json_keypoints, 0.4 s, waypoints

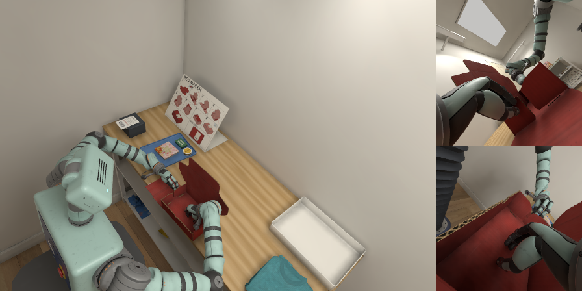R 468 -34 814, 0 0 -100, -4 100 0, 26, tips 13 21 104, 18 60 105, 4 59 105. L 486 135 851, 12 -78 -62, -9 61 -79, 5, tips 12 -31 105, 17 -48 105, 3 -48 105. Base. Camera 3 -562 2012, 52 48 -70, 75 -65 11
{"right": {"points": [467.8, -34.3, 934.5, 468.9, -57.0, 814.4, 467.0, -11.0, 814.5], "thumb": [13.0, 20.6, 103.7], "index": [17.7, 59.6, 104.7], "middle": [3.8, 58.9, 104.6]}, "left": {"points": [471.8, 228.4, 924.8, 484.6, 142.3, 841.3, 486.7, 127.4, 860.6], "thumb": [12.2, -30.5, 104.7], "index": [17.4, -47.7, 105.2], "middle": [3.1, -47.5, 105.2]}, "base": [0.0, 0.0, 0.000]}

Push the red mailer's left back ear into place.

{"right": {"points": [467.9, -35.6, 926.9, 469.1, -59.6, 806.9, 467.1, -11.9, 806.9], "thumb": [13.0, 19.8, 103.8], "index": [17.7, 59.6, 105.6], "middle": [3.8, 60.3, 105.4]}, "left": {"points": [467.4, 180.2, 925.9, 499.0, 104.3, 837.7, 498.4, 87.2, 855.7], "thumb": [12.2, -30.4, 104.7], "index": [17.7, -48.5, 105.9], "middle": [2.8, -48.2, 105.3]}}
